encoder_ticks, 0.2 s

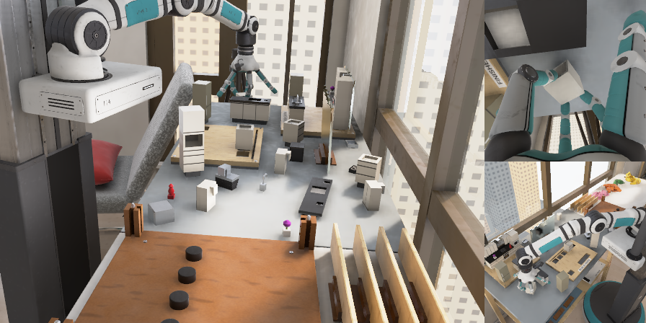R joints -78 72 38 0 69 -54, 219 728 70, 0 0 -100, -66 75 0, 54, tips 0 -34 147, 110 -36 132, 21 29 147, -21 29 146, -111 -36 131. Torso joints 762. Base. Camera 851 -969 518, -32 87 -37, 93 36 4
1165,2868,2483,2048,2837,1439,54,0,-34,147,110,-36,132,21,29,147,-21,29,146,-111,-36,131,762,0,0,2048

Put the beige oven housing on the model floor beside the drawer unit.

1165,2869,2482,2048,2838,1439,38,0,-25,143,104,-34,137,17,23,144,-17,23,144,-103,-34,137,762,0,0,2048
